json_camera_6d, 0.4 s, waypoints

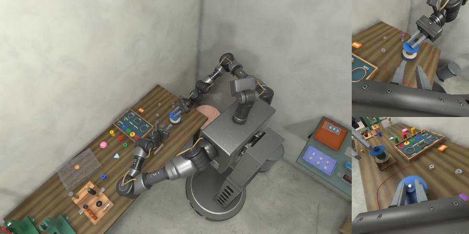R -8 -23 1543, -72 59 37, -38 -78 50, 24. L -66 66 1420, 32 -33 89, 93 31 -22, 28. Base. Camera 1392, -3 -53 -85
{"right": {"position": [-0.008, -0.023, 1.543], "rotation": [-0.577, -0.217, -0.787, -0.384, -0.779, 0.496], "gripper": 0.024}, "left": {"position": [-0.066, 0.066, 1.420], "rotation": [0.197, -0.894, -0.403, 0.925, 0.305, -0.224], "gripper": 0.028}, "base": [0.000, 0.000, 0.000]}

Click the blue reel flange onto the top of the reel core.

{"right": {"position": [-0.007, -0.012, 1.559], "rotation": [-0.577, -0.219, -0.787, -0.383, -0.778, 0.497], "gripper": 0.021}, "left": {"position": [-0.065, 0.067, 1.420], "rotation": [0.197, -0.894, -0.403, 0.925, 0.305, -0.225], "gripper": 0.028}, "base": [0.000, 0.000, 0.000]}
